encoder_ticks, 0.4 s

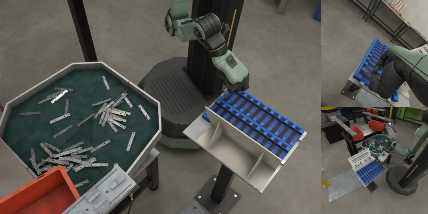R joints -80 -3 136 18 -97 -21, 69 404 128, -1 3 -100, -33 94 3, 0, tips 22 41 129, 25 67 131, 8 54 76, -14 51 67. Torso joints 452. Base. Camera 620 923 1010, -26 -52 -81, -89 45 -1
1139,2011,3591,2255,942,1808,0,22,41,129,25,67,131,8,54,76,-14,51,67,452,0,0,2048

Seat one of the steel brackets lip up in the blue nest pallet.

1134,2010,3589,2256,950,1812,0,23,48,126,26,62,128,8,54,76,-14,51,68,452,0,0,2048
